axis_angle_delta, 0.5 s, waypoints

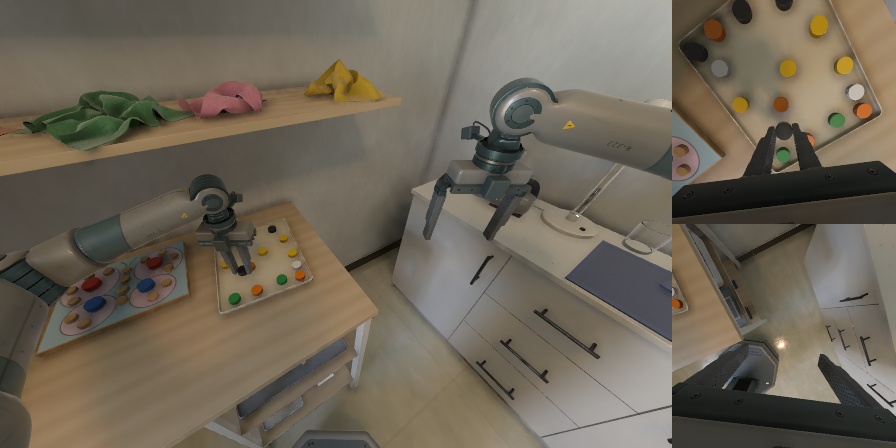R 515 -272 240, 0 0 -100, 0 -100 0, 128. L 552 282 57, 0 0 -100, 2 -100 0, 31. Base. Camera 140 0 585, 76 1 -65, 1 -100 0

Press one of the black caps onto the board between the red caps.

right position: 0.0 0.1 0.0; rotation: -0.48 -0.88 0.00 0.1
left position: 0.8 20.0 0.7; rotation: -0.01 0.00 1.00 21.9; gripper: 0.0
base: 0.0 0.0 0.0
